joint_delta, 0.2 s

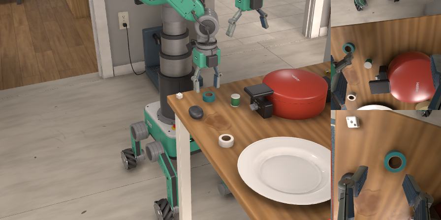R joints 119 8 36 100 -58 -42 66, 489 -124 60, 0 0 -100, 6 100 0, 58. L joints 142 -10 32 95 -16 -49 42, 472 36 208, 0 0 -100, 0 100 0, 116. Torso joints 260. Camera 1589 -755 750, -78 34 -52, 43 90 -5

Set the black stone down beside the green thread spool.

R489538489461513477464500 L499499500499500501500500 T501
